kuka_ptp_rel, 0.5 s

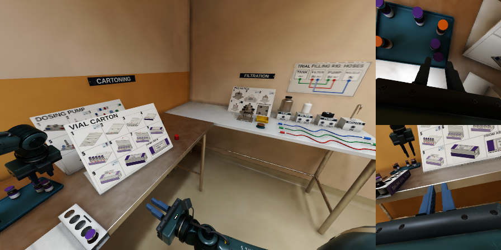R joints 10 32 -53 115 -50 -15 -103, 435 5 13, 74 67 1, 67 -74 0, 14. L joints 107 42 -119 71 84 -72 -98, 617 386 86, 26 31 -91, 78 -62 1, 30. Torso joints 358. Base. Camera 117 -28 460, 87 -28 -41, -31 -95 0

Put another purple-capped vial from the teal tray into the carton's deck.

R: PTP_REL {A1 -0.06, A2 0.01, A3 0.04, A4 0.03, A5 -0.05, A6 0.03, A7 0.02}
L: PTP_REL {A1 -3.58, A2 -0.74, A3 0.27, A4 -3.64, A5 -0.63, A6 2.86, A7 -1.45}
